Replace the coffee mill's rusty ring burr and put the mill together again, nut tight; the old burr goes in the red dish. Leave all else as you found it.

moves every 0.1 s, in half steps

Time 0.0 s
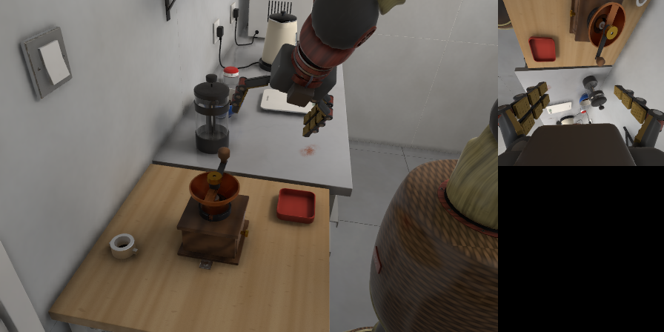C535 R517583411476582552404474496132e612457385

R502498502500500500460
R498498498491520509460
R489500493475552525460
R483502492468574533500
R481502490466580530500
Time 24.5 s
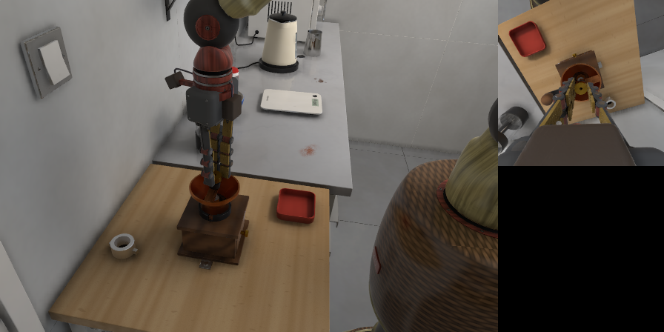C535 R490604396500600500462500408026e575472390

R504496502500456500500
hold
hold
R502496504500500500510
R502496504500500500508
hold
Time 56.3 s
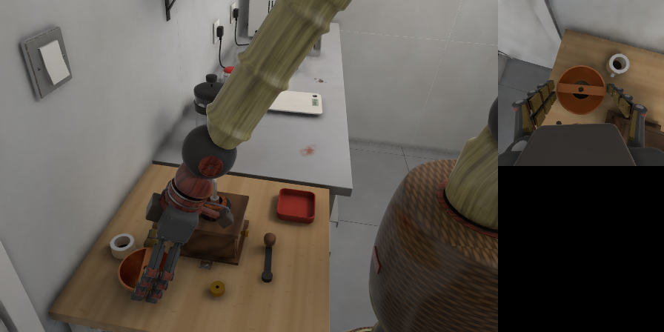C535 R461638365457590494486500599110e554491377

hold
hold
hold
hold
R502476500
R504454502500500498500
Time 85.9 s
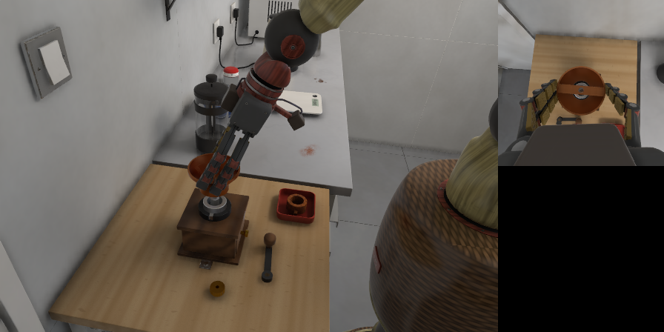C535 R490603396457590503507500600098e595467389

R504514502
R506504503
hold
hold
hold
hold
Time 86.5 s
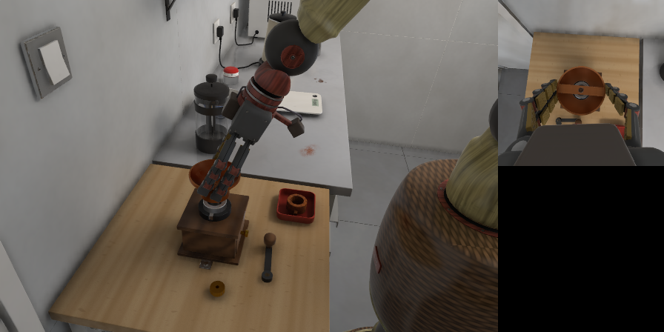C535 R491606396456590503507500600098e593468389

hold
hold
R502500500
R500506500
R500512502
R500512502
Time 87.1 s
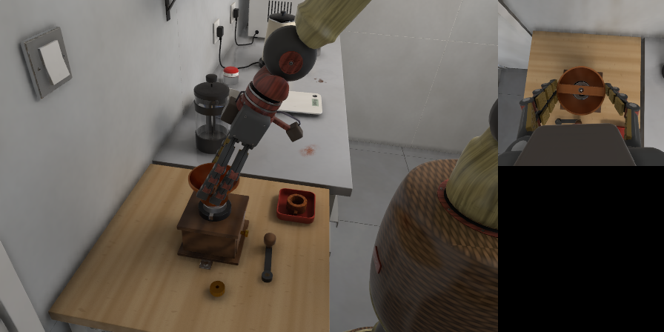C535 R490608396457590503507500600098e591468389

R502508502
R504504502
R504502502
R502502502
hold
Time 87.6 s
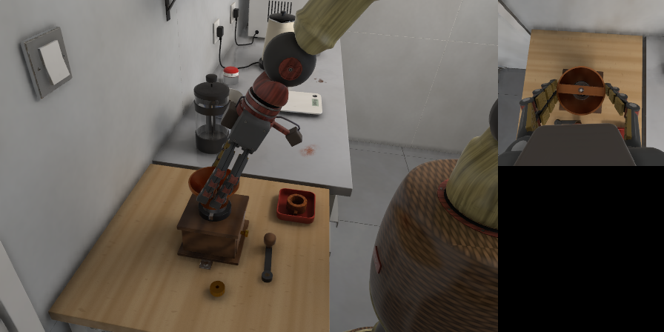C535 R490610396456590503507500600098e590469389

hold
hold
R502502502
R502508502
R502514502
R502512500
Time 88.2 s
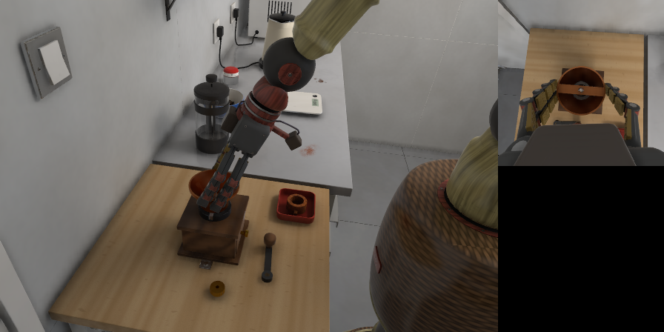C535 R490613396456590503507500600098e588470389

hold
hold
R502500502500500500518
hold
hold
hold
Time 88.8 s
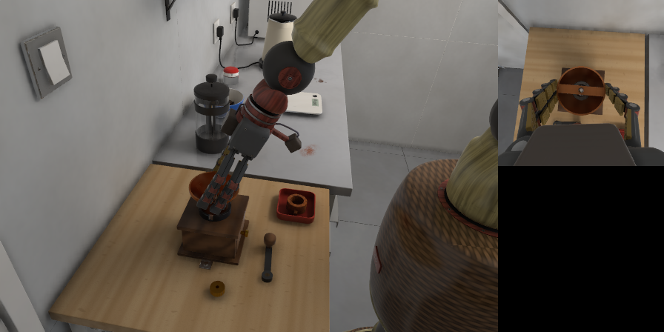C535 R490613396456590503507500600098e587471389

hold
hold
hold
hold
hold
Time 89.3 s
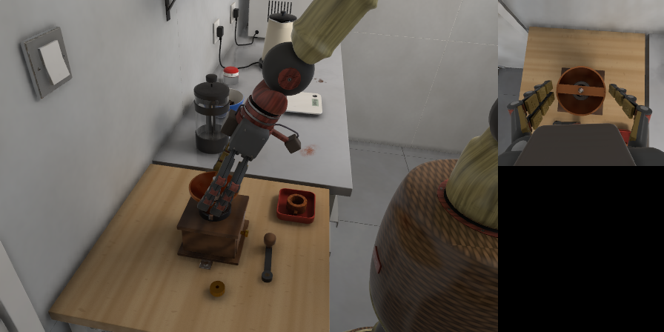C535 R490614396456590503507500600116e587471389

hold
R502476502
R502454500
R506450497498500498500
R515462492501494492500
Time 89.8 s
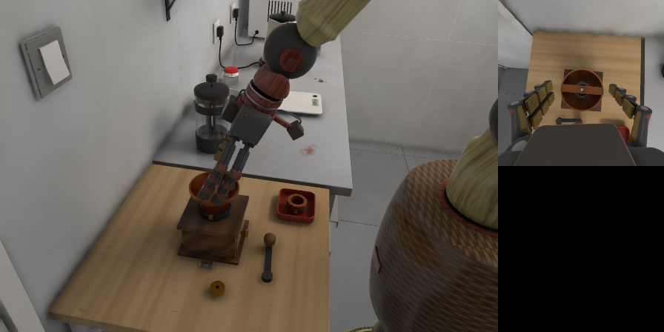C535 R491606395458591503506500600116e592468389

R524468481508474483500
R538472468513452471500
R547476457516434464500
R554484452516426462500
R556498452512422461500
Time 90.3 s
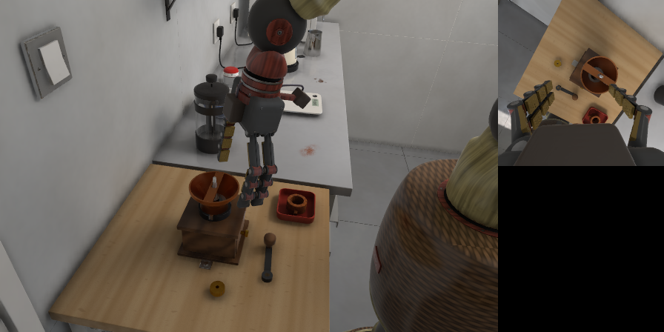C535 R502600384485599500453492588116e594465387

R555510454508420465500
R553528456505416476500
R549542457501412488500
R544558463500414496500
R535572472498422498500
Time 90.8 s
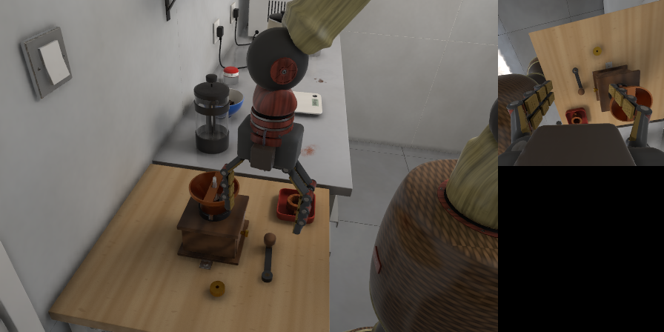C535 R515612372500600501404500527116e588467382

R524584481498450500500
R517590488498480500500e438534483
R511578493e441534485
R506558499e453530491
R506530501e474520495
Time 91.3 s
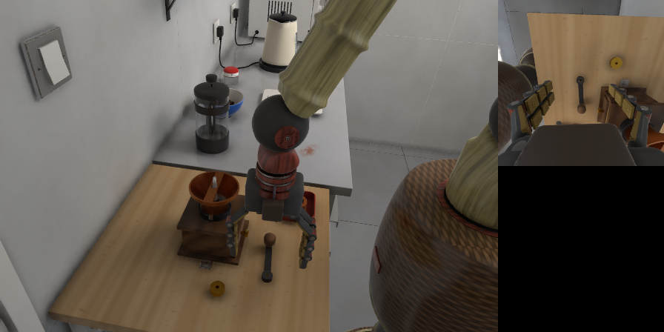C535 R517633370501600500401501511116e575476379

Re490508499
hold
R502496502
hold
hold
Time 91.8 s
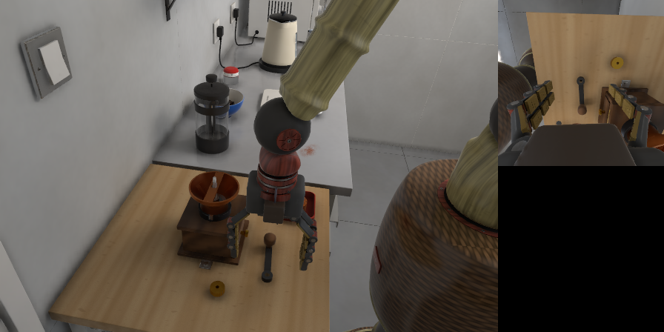C535 R517633370500600500401500511116e574476379

hold
hold
R502518502500498500460
R502538502500498500460
R502544502500500500460
R500534502500500502500
